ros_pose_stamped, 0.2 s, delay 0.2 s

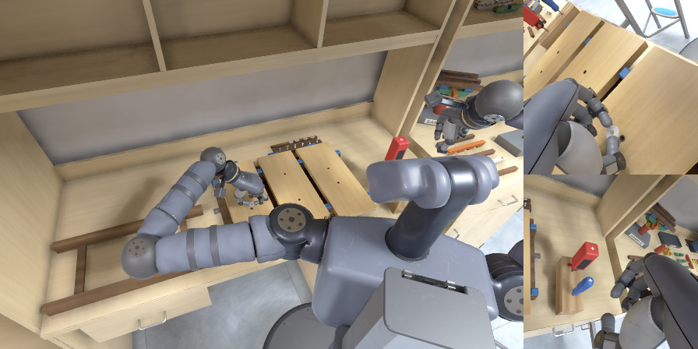R 360 -82 1135, 0 0 -100, 100 0 0, 10, tips 18 29 106, 18 65 108, 6 43 74, -10 40 66, -22 39 59. L 252 379 854, 0 0 -100, -35 94 0, 5, tips 18 -32 107, 18 -60 107, 6 -44 64, -10 -42 58, -22 -41 52. Base. Camera -314 183 1624, 66 19 -72, 28 -96 1
right_pose: {position: {x: 0.3597, y: -0.0817, z: 1.1353}, orientation: {x: -0.707, y: -0.707, z: -0.002, w: 0.001}}
right_gripper: {position: 0.0102}
right_thumb: {thumb_x: 0.0175, thumb_y: 0.0291, thumb_z: 0.1063}
right_index: {index_x: 0.0177, index_y: 0.0652, index_z: 0.1078}
right_middle: {middle_x: 0.0062, middle_y: 0.0433, middle_z: 0.0742}
right_ring: {ring_x: -0.0098, ring_y: 0.0399, ring_z: 0.0661}
right_little: {little_x: -0.0217, little_y: 0.0391, little_z: 0.0594}
left_pose: {position: {x: 0.2520, y: 0.3791, z: 0.8540}, orientation: {x: -0.180, y: 0.984, z: -0.002, w: 0.000}}
left_gripper: {position: 0.0045}
left_thumb: {thumb_x: 0.0180, thumb_y: -0.0323, thumb_z: 0.1067}
left_index: {index_x: 0.0182, index_y: -0.0595, index_z: 0.1074}
left_middle: {middle_x: 0.0065, middle_y: -0.0442, middle_z: 0.0642}
left_ring: {ring_x: -0.0103, ring_y: -0.0420, ring_z: 0.0577}
left_little: {little_x: -0.0217, little_y: -0.0412, little_z: 0.0521}
base: {forward: 0.0000, left: 0.0000, turn_left: 0.000}

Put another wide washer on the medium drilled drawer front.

right_pose: {position: {x: 0.3599, y: -0.0816, z: 1.1353}, orientation: {x: -0.707, y: -0.707, z: -0.002, w: 0.000}}
right_gripper: {position: 0.0100}
right_thumb: {thumb_x: 0.0175, thumb_y: 0.0292, thumb_z: 0.1063}
right_index: {index_x: 0.0177, index_y: 0.0653, index_z: 0.1078}
right_middle: {middle_x: 0.0061, middle_y: 0.0433, middle_z: 0.0743}
right_ring: {ring_x: -0.0099, ring_y: 0.0398, ring_z: 0.0660}
right_little: {little_x: -0.0212, little_y: 0.0390, little_z: 0.0590}
left_pose: {position: {x: 0.2531, y: 0.3803, z: 0.8387}, orientation: {x: -0.180, y: 0.984, z: 0.002, w: -0.001}}
left_gripper: {position: 0.0001}
left_thumb: {thumb_x: 0.0174, thumb_y: -0.0355, thumb_z: 0.1042}
left_index: {index_x: 0.0191, index_y: -0.0549, index_z: 0.1050}
left_middle: {middle_x: 0.0065, middle_y: -0.0443, middle_z: 0.0642}
left_ring: {ring_x: -0.0105, ring_y: -0.0422, ring_z: 0.0576}
left_little: {little_x: -0.0212, little_y: -0.0404, little_z: 0.0526}
base: {forward: -0.0001, left: 0.0000, turn_left: 0.000}
